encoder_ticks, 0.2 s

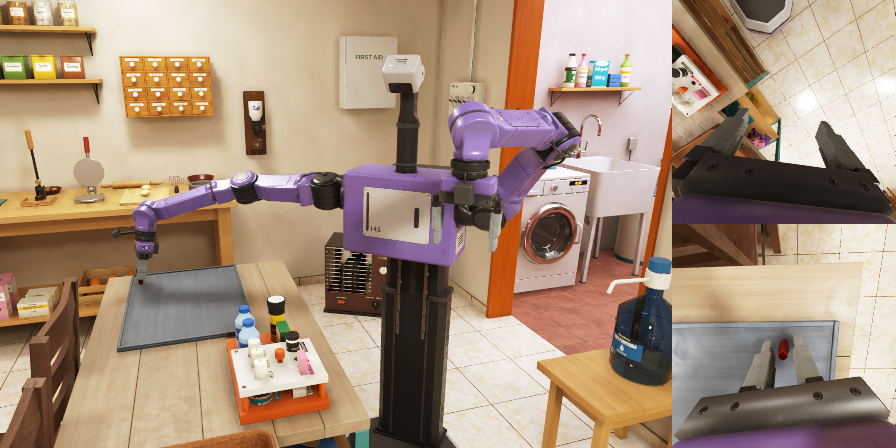R joints 74 91 81 40 93 73 -37, 300 -839 883, 17 -13 -98, -61 -79 0, 28. L joints 152 33 38 79 -4 -115 62, 519 273 1231, 0 0 -100, 0 100 0, 94. Torso joints 767. Base. Camera 1445 456 1534, -86 -42 -29, -44 90 0
2887,3078,2965,2505,3112,2884,1623,28,3783,2424,2475,2952,2006,739,2753,94,767,0,0,2048

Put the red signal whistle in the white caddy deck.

2887,3081,2965,2510,3111,2882,1626,25,3783,2424,2475,2952,2006,739,2753,94,767,0,0,2048
